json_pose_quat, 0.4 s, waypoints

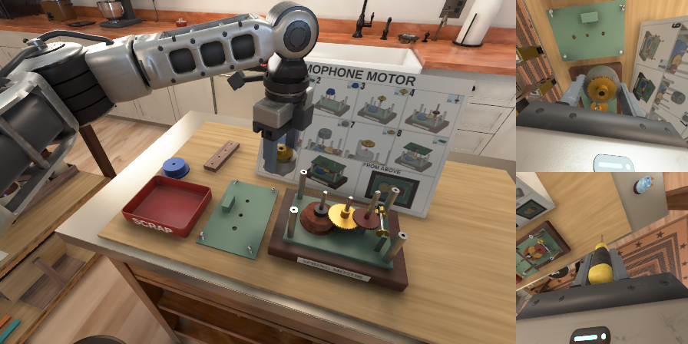R 403 -365 325, 2 -1 -100, -25 -97 0, 29. L 479 99 179, 0 0 -100, 95 -31 0, 60. Base. Head 18 41. Camera 121 26 456, 72 24 -66, 31 -95 0
{"right": {"position": [0.403, -0.365, 0.325], "rotation": [0.004, 0.992, -0.127, 0.009], "gripper": 0.029}, "left": {"position": [0.479, 0.099, 0.179], "rotation": [0.001, 0.811, 0.585, -0.002], "gripper": 0.060}, "base": [0.000, 0.000, 0.000], "head": [0.318, 0.715]}

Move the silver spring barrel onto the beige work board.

{"right": {"position": [0.403, -0.366, 0.325], "gripper": 0.019}, "left": {"position": [0.513, 0.237, 0.166], "rotation": [0.002, 0.930, 0.366, -0.002], "gripper": 0.049}}
